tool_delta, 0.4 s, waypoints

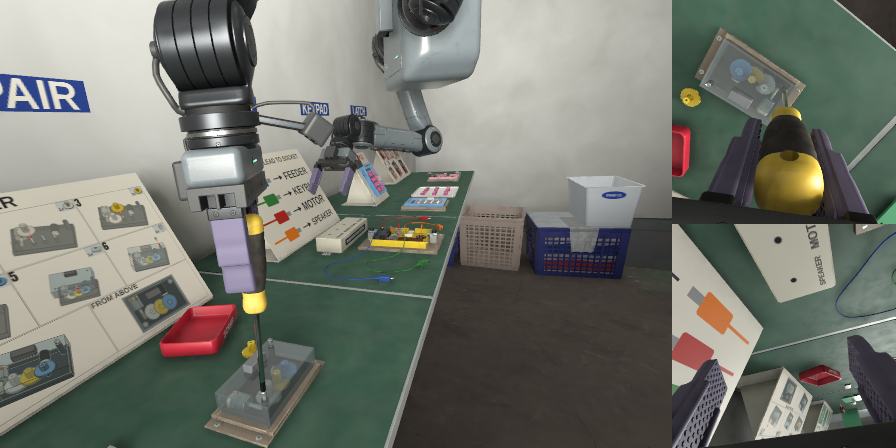R -35 159 992, -33 79 -52, 85 0 -53, 94. L -101 130 338, 2 100 1, 1 1 -100, 36. Base. Camera 320, -2 25 97, 100 7 0

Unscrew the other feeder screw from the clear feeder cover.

R500500500 L502499493499497498464 B500500500
